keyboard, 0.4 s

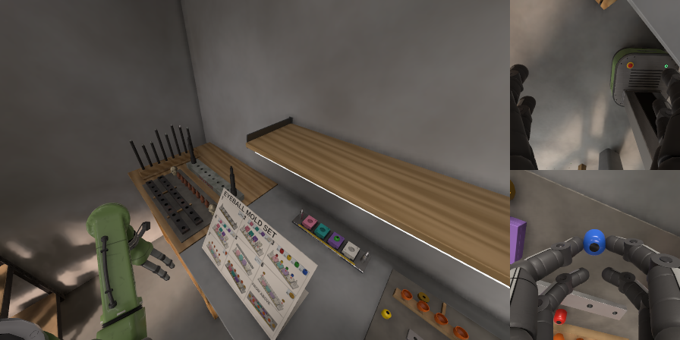R 458 677 -15, 0 100 0, -92 0 39, 20, tips 18 -18 147, 18 18 147, -18 15 146, -18 -15 146. L -353 607 278, 0 100 0, 100 0 -7, 126, tips 18 74 147, 18 -74 147, -18 -74 147, -18 74 147. Base. Camera 744, 0 59 81, 100 0 0

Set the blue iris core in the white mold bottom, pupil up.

R> r6 s1 x15 thumb 0 3 0 index 0 -4 -1 middle 0 -3 -1 ring 0 4 -1
